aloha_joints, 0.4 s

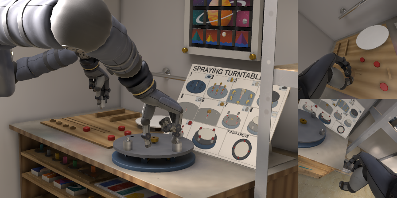R joints 98 70 -117 132 -138 56 -110, 452 -239 152, 0 0 -100, 99 17 0, 36, tips 15 12 124, 15 81 125, 6 44 74, -10 40 66, -21 39 59. L joints 16 52 -18 122 19 -107 78, 461 389 134, -1 0 -100, -59 -80 0, 21, tips 15 -28 124, 24 -65 125, 6 -64 125, -10 -43 56, -22 -42 51. Torso joints 709. Base. Camera 46 -1277 461, 33 93 -18, 94 -34 1
[0.273, 0.900, -0.306, 2.132, 0.340, -1.869, 1.367, 0.22, 0.015, -0.028, 0.124, 0.024, -0.065, 0.125, 0.006, -0.064, 0.125, -0.010, -0.043, 0.056, -0.022, -0.042, 0.051, 1.711, 1.214, -2.047, 2.308, -2.403, 0.972, -1.917, 0.37, 0.015, 0.012, 0.124, 0.015, 0.081, 0.125, 0.006, 0.044, 0.074, -0.010, 0.040, 0.066, -0.021, 0.039, 0.059, 0.709, 0.000, 0.000, 0.000]

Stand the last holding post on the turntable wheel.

[0.449, 0.732, -0.532, 2.142, 0.267, -1.897, 1.274, 0.06, 0.016, -0.039, 0.122, 0.023, -0.059, 0.124, 0.006, -0.059, 0.123, -0.011, -0.043, 0.055, -0.021, -0.041, 0.051, 1.711, 1.214, -2.047, 2.307, -2.402, 0.971, -1.918, 0.38, 0.014, 0.012, 0.124, 0.015, 0.082, 0.125, 0.006, 0.044, 0.074, -0.010, 0.040, 0.066, -0.021, 0.039, 0.060, 0.709, 0.000, 0.000, 0.000]
